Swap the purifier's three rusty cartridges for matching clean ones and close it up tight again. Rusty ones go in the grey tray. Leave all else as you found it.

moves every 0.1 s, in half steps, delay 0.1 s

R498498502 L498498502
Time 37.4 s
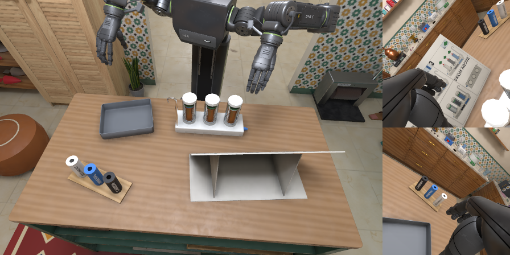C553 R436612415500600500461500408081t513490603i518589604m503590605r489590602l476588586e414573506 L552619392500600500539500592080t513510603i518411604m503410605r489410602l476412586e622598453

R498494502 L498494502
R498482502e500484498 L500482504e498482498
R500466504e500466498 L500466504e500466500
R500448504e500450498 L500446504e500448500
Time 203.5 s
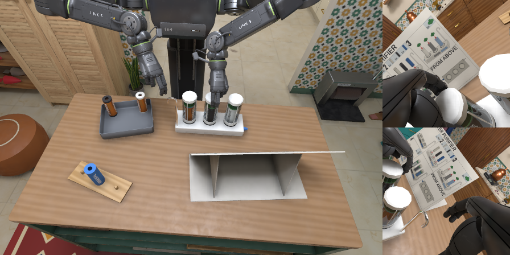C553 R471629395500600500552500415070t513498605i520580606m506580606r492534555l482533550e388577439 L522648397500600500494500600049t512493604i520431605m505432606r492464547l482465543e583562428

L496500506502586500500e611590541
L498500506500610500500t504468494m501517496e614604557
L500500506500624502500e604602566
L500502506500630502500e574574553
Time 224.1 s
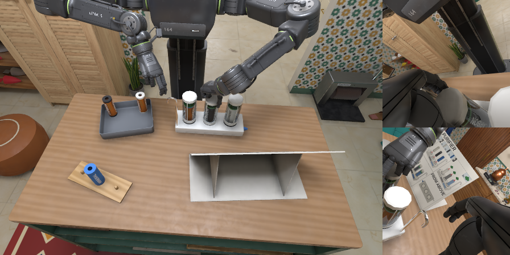C553 R471629395500600500552500415070t513498605i520580606m506580606r492534555l482533550e388576439 L521650398501600500574499433058t513496605i520426605m506425606r491464547l482465543e590582424

L502498504500374500500t500504500i500498500m500498500r500501505l500502504
L500496504500372502500t499500500l500501503e566496564
L498498504500374502500r500500502l500500502e554500557
L498496504498378504500t500498500r500500502l501500501e545500551
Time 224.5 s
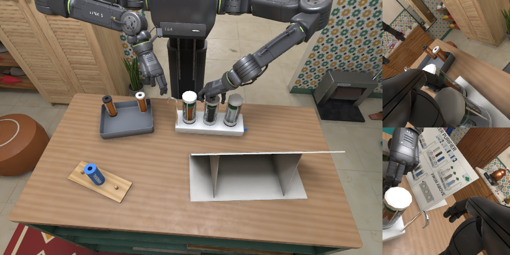C553 R472629396500600500552500415070t513498605i520580606m506580606r492534555l482533550e388576439 L522650398502600500600498498063t513499605i520424605m506423606r491466552l481467547e601581435

L496498504498382502500t500498500l501500501e536514538
L496496504498382502500l500500501e525538522
L496496504498380502500r500500502l500500501
L498494498496374502500l500500501
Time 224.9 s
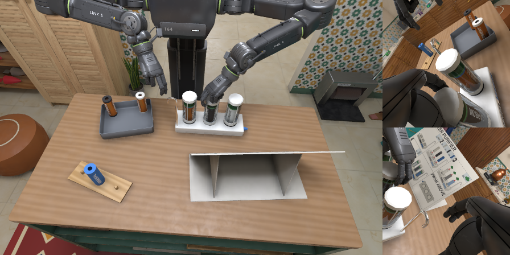C553 R472629396500600500552500415070t513498605i520580606m506580606r492534555l482533550e388576439 L522651399502600502580497560062t513498605i520424605m506423606r491466553l482467548e606586440

L498494498494370502500l500500501
L496496498494370502500r500500501l500500501e444498435
L496496500496370500500l501500501e411462418
L496496500498370500500e372410412
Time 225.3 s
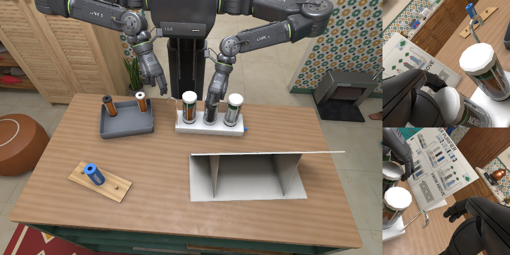C553 R472629395499600500552500415070t513498605i520580606m506580606r492534555l482533550e388576439 L521650398499600502528498596061t513498605i520424605m506423606r491466555l482467549e603588435

L498496500498376498500l501500501e345372424
L502496500496388494500l500500501e338366446
L504494500496414494500e370398470
L506494500
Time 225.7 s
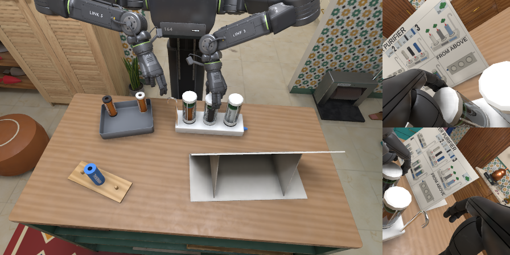C553 R471629395500600500552500415070t513498605i520580606m506580606r492534555l482533550e388576439 L521650398498600500457499590061t513498605i520424605m506423606r491466555l482467550e576567421

L504496500500476496500
hold
L504500502500498498500
hold
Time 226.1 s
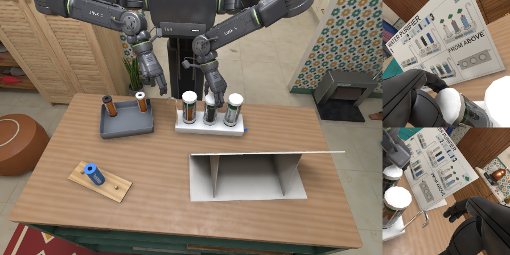C553 R472629395500600500552500415070t513498605i520580606m506580606r492534555l482533550e388576439 L521650398499600500447500585061t513498605i520424605m506423606r491466555l482467550e572564421

hold
hold
Lt500497500i500503500m500503500e492494501
Lt500495500i500504500m500505500e488484503
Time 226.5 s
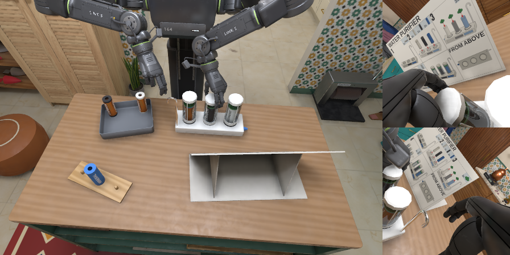C553 R471629395500600500552500415070t513498605i520580606m506580606r492534555l482533550e388576439 L521650398500600499448500585060t513497605i520424605m506424606r491466555l482467550e572564421

L500498502500502500500i500504500
Lt500496500i500505500m500505500e484480505
Lt500496500m499500500e484480505
L500498502500506500500t500495500i500502500m500503499e486478507
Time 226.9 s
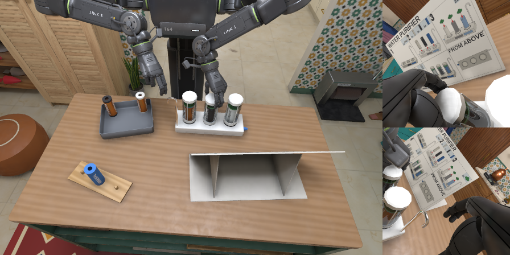C553 R471629395500600500552500415070t513498605i520580606m506580606r492534555l482533550e388576439 L521650398500600500448500586053t513493605i520428605m506427606r491466555l482467550e569561421

L498498502500528500500t501482498i499507500m500509498r500500498l500500498e509484511
L500498502500556500500t502471495i499514499m500515497l501500498
L500500504502590500500t502468493i499516498m500516496r500500498e582512533
L500500504502614500500t502468492i499518498m500518496r500500498l501499498e629552544
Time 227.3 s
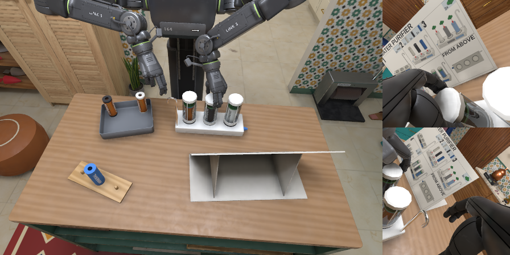C553 R471629396500600500552500415070t513498605i520580606m506580606r492534555l482533550e388576439 L521650398500600500472500596049t513491605i520429605m505428605r491466553l482467548e574559424

L500500504500630502500i499517498r500500498e658592560
L500498504500634502500r500500498l500500498e657608570
L502500504498636502500r500500498l500500498e627602572
L502500504500634502500e586574559
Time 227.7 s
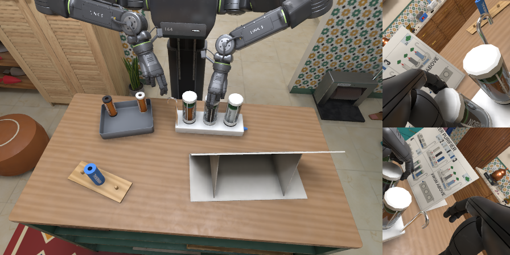C553 R472629395500600500552500415070t513498605i520580606m506580606r492534555l482533550e388576439 L521650398501600501545498589049t513491605i520429605m505428605r492466551l482467546e598574434

L500500502500626502500r500500498l500500498e544538535
L500500500500616504500e523536515
L498500500500612504500r500499498l500499498e510554495
L498498500500618504500
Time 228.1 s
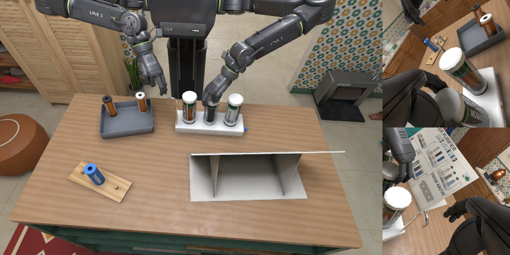C553 R471629396500600500552500415070t513498605i520580606m506580606r492534555l482533550e388576439 L522650398501600500591499541049t513491605i520429605m505428605r492466549l482466544e605581439

L498498502502628502500
L496498502502636502500r500499499l500499499
L496498502504640502500
L496498504504640502500e419516423
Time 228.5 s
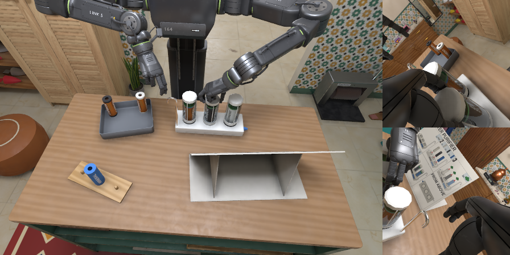C553 R471629395500600500552500415070t513498605i520580606m506580606r492534555l482533550e388576439 L522650398501600499595499469049t514490605i520429605m506428605r492464548l482465543e600590432

L496498504504636502500e407490424
L496498504502624500500e402460432
L496498504502600500500e408450446
L496498504502564498500
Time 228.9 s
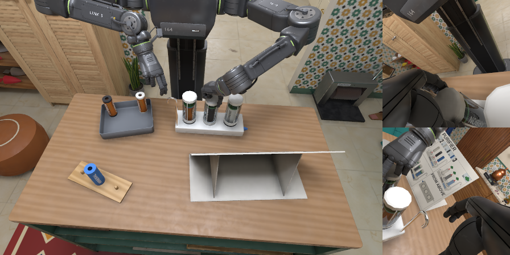C553 R472629395499600500552500415070t513498605i520580606m506580606r492534555l482533550e388576439 L522650398499600499551500414049t514491605i520429605m506429605r492464548l482465543e586586421

Lt499468492r500499499
hold
hold
hold
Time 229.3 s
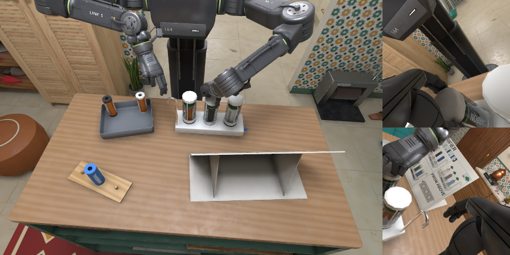C553 R472629395500600500552500415070t513498605i520580606m506580606r492534555l482533550e388576439 L522650398500600500539500408049t514491605i520430605m506429605r492464547l482465543e582584419

L498498504500498500500t499472494i499514498m500514497
L496498504500494500500t499488499i499506500m500506500
L496498504500482500500t500501500i500499500m500499500
L498498504500466500500e517494511
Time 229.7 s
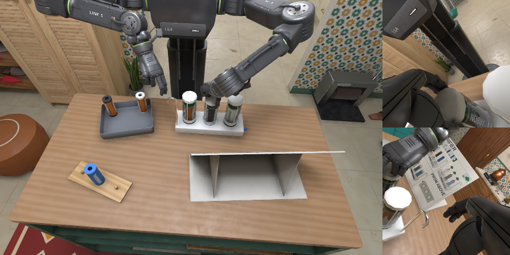C553 R472629395500600500552500415070t513498605i520580606m506580606r492534555l482533550e388576439 L522650398500600500542500409051t514493605i521429605m506429605r492463547l482465543e583584419

L498498504500440500500t500501500i500498500m500498500
L498498504500418500500t500501500i500497500m500498500
L500498504500396500500t501503500i500495500m500495500
L502498504502382500500t501506500i499495500m500495500r500500501l500501501
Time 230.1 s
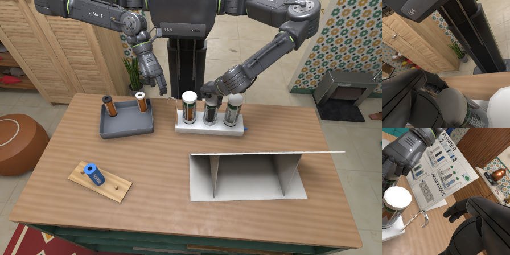C553 R471629395500600500552500415070t513498605i520580606m506580606r492534555l482533550e388576439 L521651398501600500575499433058t513496604i521426605m506426605r492463547l482465543e590583425

L502498504500374500500t500504500i499498500m500498500r500502505l500502504
L500498502500372502500t499501500r500503505l500501503e566498564
L498498502500374502500r500502505l501501505e558506558
L498496504500378504500t499498500r500500503e545510549
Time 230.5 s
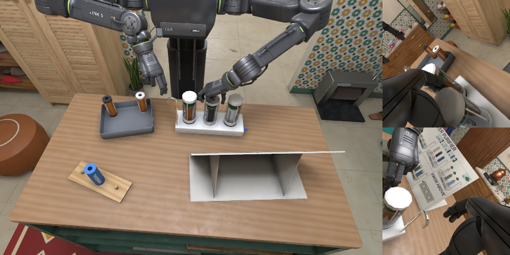C553 R472629396500600500552500415070t513498605i520580606m506580606r492534555l482533550e388576439 L522651398502600500600498499063t513499604i520423605m506423605r492466552l482466546e601582435

L496496506500382502500r500499503l501501503e534520536
L496496504498384502500t500499500m499500500r500500502l500501502
L496496502496380502500l500500501
L496496498496376502500r500501501l500500501
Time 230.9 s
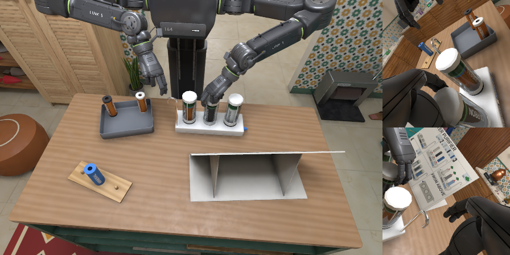C553 R472629396500600500552500415070t513498605i520580606m506580606r492534555l482533550e388576439 L522651399502600502579497561062t513498604i520424605m505423605r492466555l482467550e606585439

L496494498494372502500
L496494498494370502500e442498436
L496496500496368500500e409462418
L496496500496370500500e372420412
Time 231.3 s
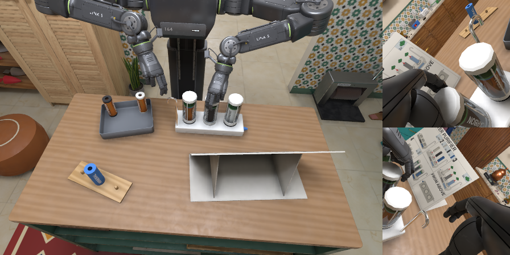C553 R472629395499600500552500415070t513498605i520580606m506580606r492534555l482533550e388576439 L521651398499600502519498598062t513498604i520424605m505423605r492466555l482467550e599585431

L498498500498378496500e349382423
L502496500498388494500e342376446
L504494500498414494500e372402470
hold
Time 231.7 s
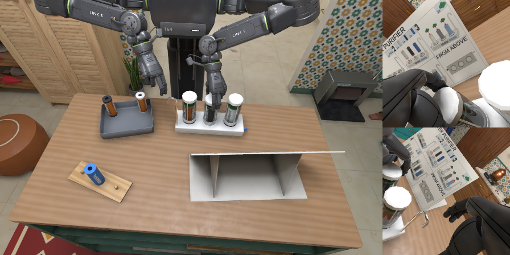C553 R471629395500600500552500415070t513498605i520580606m506580606r492534555l482533550e388576439 L521651398498600501456499590062t513498604i520424605m505423605r492466555l482467550e576567421

L504496502498476496500
hold
L504500502
hold
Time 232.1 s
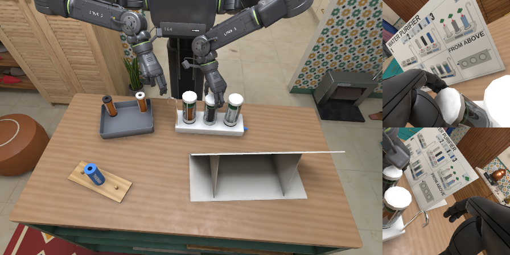C553 R471629395500600500552500415070t513498605i520580606m506580606r492534555l482533550e388576439 L521650398499600500447500585062t513498604i520424605m505423605r492466555l482467550e571564420

Lt500497500i500503500m500503500
L500498502500502500500t500495500i500504500m500505500e494492502
Lt500495500i500504500e490486505
Lt500495500i500504500m500505500e486480505
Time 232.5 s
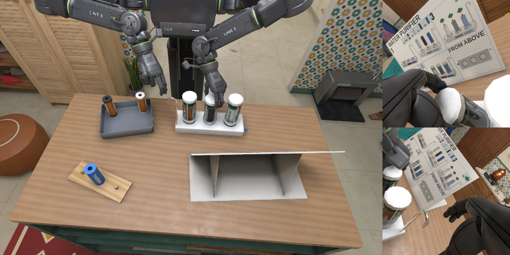C553 R471629395500600500552500415070t513498605i520580606m506580606r492534555l482533550e388576439 L521650398500600500448500585055t513494604i520427605m505427605r492466555l482467550e571563421

L500500502500502500500t500495500i501500500m501500500
Lt500492500i500504500m500504500e484480505
L500500502500508500500t501475496i499512499m500512497r500500498l500500498
L500498502500530500500t503461489i498521497m500520495e509482513
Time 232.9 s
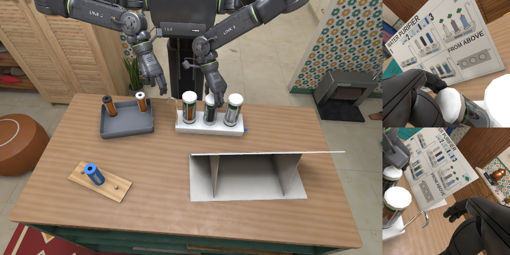C553 R471629396500600500552500415070t513498605i520580606m506580606r492534555l482533550e388576439 L521650398500600500449500586051t513491605i520428605m505428605r492466555l482467550e569560421

L500498502500558500500t504458487i498522497m500522494r500500497l501500498
L500498502500592500500t504457485i498523496m500523494l501499498e584512533
L500498502500616500500i498524496m500524494r500500498e635554546
L500500502500630500500i498523496r500500498l500500498e662592560
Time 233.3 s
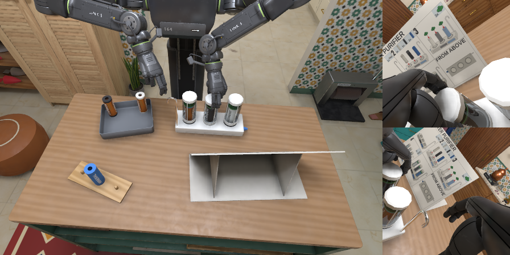C553 R471629396500600500552500415070t513498605i520580606m506580606r492534555l482533550e388576439 L521650398500600501490499599049t513490605i520429605m504429605r492466552l483467547e580562426

L500500502500634502500r500500498l500500498e655610570
L502500502500634500500e627598572
L502500502500632502500r500500498l500500498e580568557
L500500502500624502500e542532535
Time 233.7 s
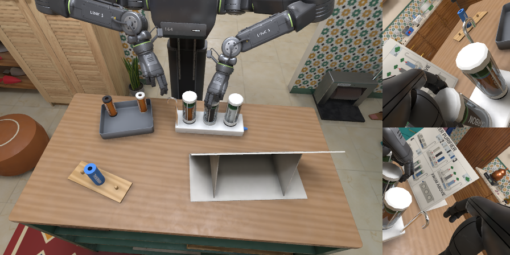C553 R472629395500600500552500415070t513498605i520580606m506580606r492534555l482533550e388576439 L522651398501600501561498579048t513490605i521429605m504429605r492467550l482467545e602577437

L498500500500614504500e523530515
L498500500500612502500r500499498l500499499e508554494
L498500500500620502500
L498500502502630502500
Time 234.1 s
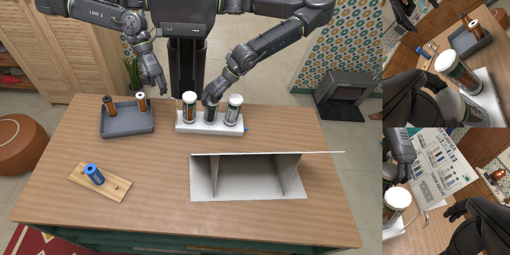C553 R472629396500600500552500415070t513498605i520580606m506580606r492534555l482533550e388576439 L522651398502600500597498525048t514490605i521429605m504429605r492466548l482466544e605584438

L496500502504636504500
L496498504504634504500r499499499l500499499e438530432
L496498504504626502500
L496498504502610502500e430504438
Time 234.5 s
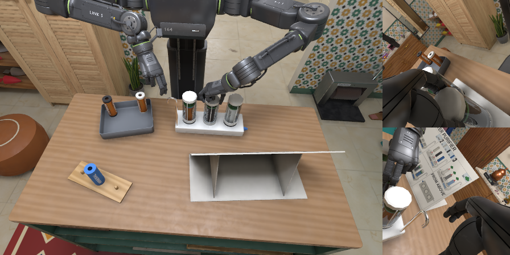C553 R471629395500600500552500415070t513498605i520580606m506580606r492534555l482533550e388576439 L522651397500600499588499453048t516490605i520429605m504429605r491465547l482465543e597590429

L496498506502588500500t499458485i498524496r500499500e435490448
L498498506502562500500e448478463
L499498508502536498500t494457484m502521494
hold
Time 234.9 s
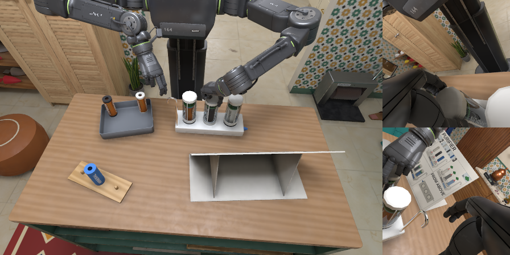C553 R471629395500600500552500415070t513498605i520580606m506580606r492534555l482533550e388576439 L521651397500600500563500422047t521490605i518429605m503431605r492464547l482465543e589588423

L500498506t491457484
Lt489456484
L500498506500504500500
Lt488457484
Lt487456483i501523496
Rt500498500i500502500m500502500 Lt491461488i500519497m502517495
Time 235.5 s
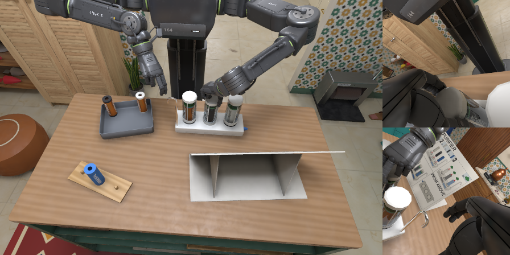C553 R471629395500600500552500415070t513498605i520580606m506580606r492534555l482533550e388576439 L521651397500600500562500421047t521490605i518429605m503431605r492464547l482465543e589588422

R490494503 L500498506500496498500t495486499i501507500m501507499
R476488502 L500498506500486498500t500501500i500499500m500499500
R468492500 L500498506502480500500t500501500i500499500m500499500
R468502500 L500494506502478500500t500501500i500498500m500498500
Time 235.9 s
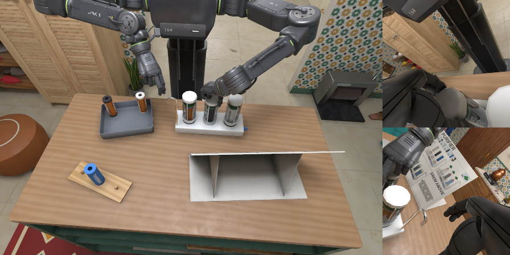C553 R468628395500600500552500415074t513496605i520582606m506582606r492534555l482533550e385577441 L521651398500600500567500425052t521493605i518428605m503429605r492464547l482465543e590588423

R478506501 L500478504502484500500t500501500i500498500m500498500
L500456502500492500500t500503499i500495500m500495500r500500501l500500501
L494430502500504500500t496510499i501490500m501490500r500500503l500501503
R498500502 L486414503500518500500t494512499i501489500m502487500r500501503e482462493
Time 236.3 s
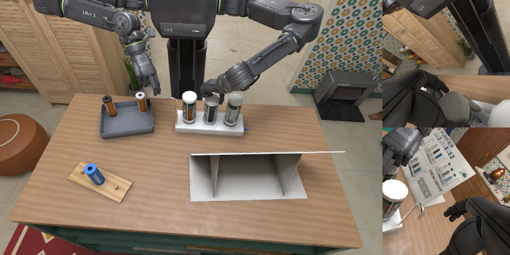C553 R466629395500600500552500415074t513496605i520582606m506582606r492534555l482533550e383578443 L521645398500600500571500430061t520497604i518423605m503424605r492464548l482465544e591586425

L474426502500542500500t493508500m502492500r500502506l501502504e446442475
L464450502500566500500i501498500m502498500r500501504l500501502e402400466
L462480500500572500500t497499501i501502500m501501500r500500503e378390468
L466500498500562498500r500500502l500500501e376402476
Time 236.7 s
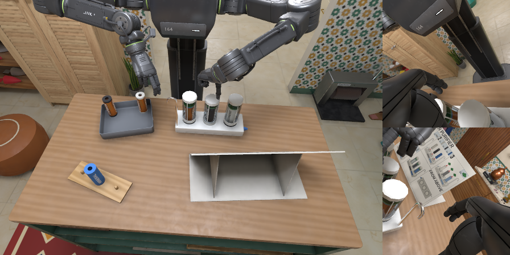C553 R466629395499600500552500415074t513496605i520582606m506582606r492534555l482533550e383578443 L516636398500600501547501412076t514505604i519416606m505417605r492466553l482467547e580573421

L478506499500540498500e413440487
L490506501e451472493
Lr500500501l500500501
Ll500500501
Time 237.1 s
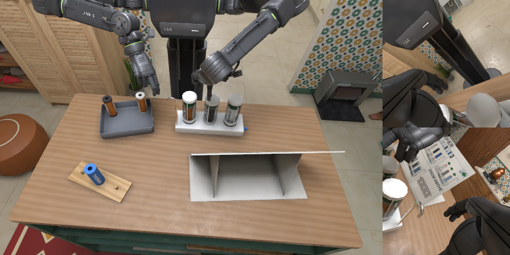C553 R465629395500600500552500415074t513496605i520582606m506582606r492534555l482533550e383578443 L513637398501600501531500405074t513504605i520417605m505417605r492466555l482467548e569565419

Ll500500501
Ll500500501
hold
Ll501500501
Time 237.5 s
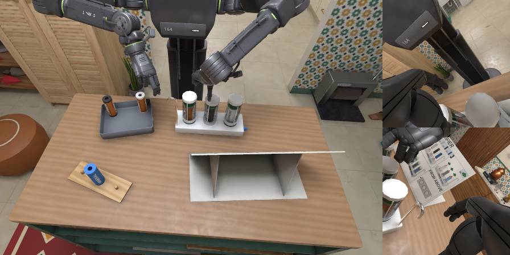C553 R466629395500600500552500415074t513496605i520582606m506582606r492534555l482533550e383578443 L513637397501600501531500405074t513504605i520417605m505417605r492466555l482467549e569565419

L498498504
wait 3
L500500502
hold
hold
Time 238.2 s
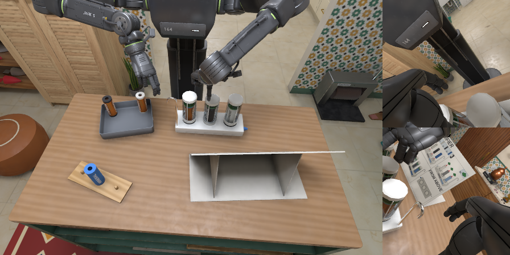C553 R466629395500600500552500415074t513496605i520582606m506582606r492534555l482533550e383578443 L513637398501600501531500405074t513504605i520417605m505417605r492466555l482467550e568565419

B500497500
B499486500
B498472499
B498465499
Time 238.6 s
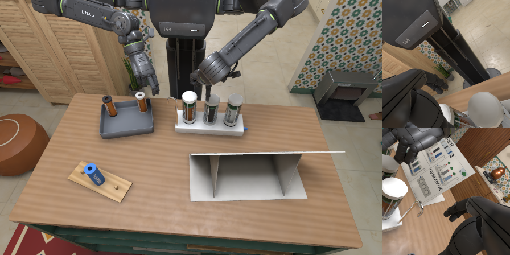C553 R462629395499600500552501415074t513496605i520582606m506582606r492534555l482533550e378578444 L509637398500600501531501405074t513504605i520417605m505417605r492466555l482467550e563565420

B498468499
B499481500
hold
R522498501
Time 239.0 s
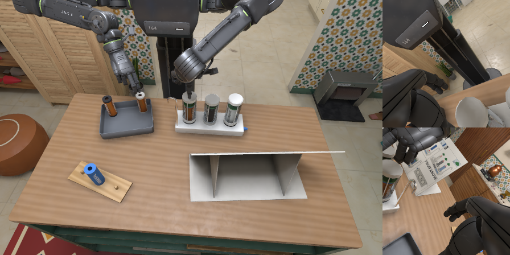C553 R449629397501600500552500414074t513496605i520582606m506582606r492534555l482533550e369578445 L496637400501600500530500405074t513504605i520417605m505417605r492466555l482467550e554565421

hold
hold
hold
hold
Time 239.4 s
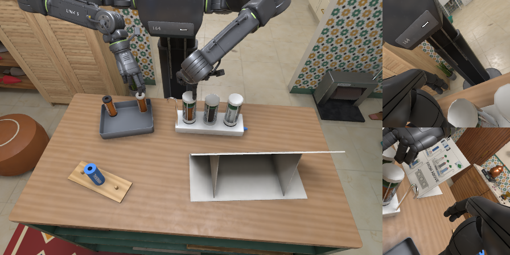C553 R452629397500600500552500415074t513496605i520582606m506582606r492534555l482533550e369578445 L499637399501600501531500405074t513504605i520417605m505417605r492466555l482467550e554565420

hold
hold
L510522501i500501500m500501500e505522492
L508542503t500496500i500505500m500505500e511540487
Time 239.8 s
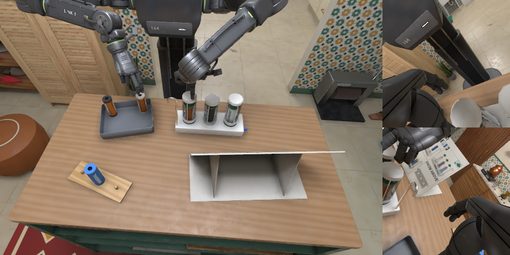C553 R451629397500600500552500415074t513496605i520582606m506582606r492534555l482533550e369578445 L499637399501600500531500405074t513504605i520417605m505417605r492466555l482467550e554566420

L506562504e507548484
L504566502i500504500m500505500
L502548502t500497500i500504500m500504500
Lt500497500i500503500
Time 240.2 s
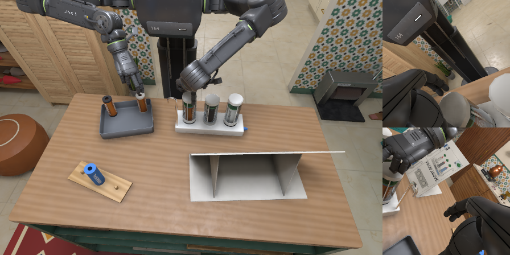C553 R451629397500600500552500415074t513496605i520582606m506582606r492534555l482533550e369578445 L500647399501600501531501405064t513500605i520423605m505423605r492466555l482467550e555573418

hold
Lt500498500i500502500m500502500
Lt500485500i500508500m500508499r500500498l500500499
Lt499500500i500501500m500501500r500501500l500501500
